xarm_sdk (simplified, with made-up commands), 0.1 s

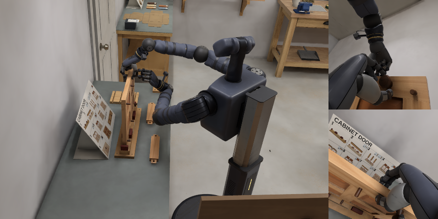R 606 193 359, 0 1 -100, 68 73 0, 18, tips 15 29 124, 23 62 125, 6 61 124, -10 43 56, -22 41 51. L 634 111 346, 71 70 12, 42 -28 -86, 24, tips 16 -20 124, 15 -74 126, 6 -43 74, -10 -40 66, -21 -39 59. Base. Camera -714 1173 1268, 59 -57 -56, -67 -74 5
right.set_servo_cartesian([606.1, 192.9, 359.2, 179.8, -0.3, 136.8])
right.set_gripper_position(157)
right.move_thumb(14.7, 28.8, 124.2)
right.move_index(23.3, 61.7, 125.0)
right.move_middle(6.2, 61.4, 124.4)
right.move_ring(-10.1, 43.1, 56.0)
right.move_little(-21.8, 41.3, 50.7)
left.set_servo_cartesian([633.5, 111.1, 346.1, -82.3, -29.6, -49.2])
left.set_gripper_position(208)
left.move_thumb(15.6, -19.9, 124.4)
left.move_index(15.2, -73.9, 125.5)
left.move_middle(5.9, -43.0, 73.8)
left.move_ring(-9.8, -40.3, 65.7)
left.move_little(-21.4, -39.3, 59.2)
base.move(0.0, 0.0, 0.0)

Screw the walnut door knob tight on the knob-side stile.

right.set_servo_cartesian([606.0, 192.6, 359.4, 179.8, -0.3, 136.8])
right.set_gripper_position(27)
right.move_thumb(15.6, 40.3, 121.2)
right.move_index(22.7, 57.2, 123.8)
right.move_middle(5.9, 56.0, 122.1)
right.move_ring(-10.4, 42.5, 56.2)
right.move_little(-21.4, 41.3, 50.7)
left.set_servo_cartesian([633.7, 111.1, 346.2, -82.5, -29.4, -49.0])
left.set_gripper_position(198)
left.move_thumb(15.5, -21.8, 124.4)
left.move_index(15.1, -71.2, 125.5)
left.move_middle(5.8, -43.2, 73.3)
left.move_ring(-9.9, -40.5, 65.8)
left.move_little(-21.2, -39.3, 58.9)
base.move(0.0, 0.1, 0.0)
